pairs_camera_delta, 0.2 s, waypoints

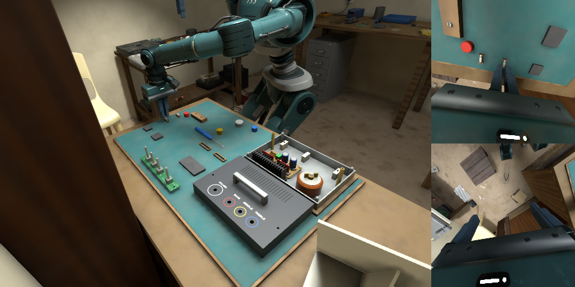R -156 -595 1137, 6 81 58, 24 55 -80, 110. L -189 -110 920, 6 81 59, -78 40 -48, 7. Base. Camera 477, -6 -81 -58

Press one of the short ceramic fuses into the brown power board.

R: position x=+0 y=+0 z=+0 | L: position x=+1 y=+7 z=+5 rotation rx=+0.0 ry=+0.1 rz=+0.1 grip=+2 | base forward=+0 left=+0 turn_left=+0.0
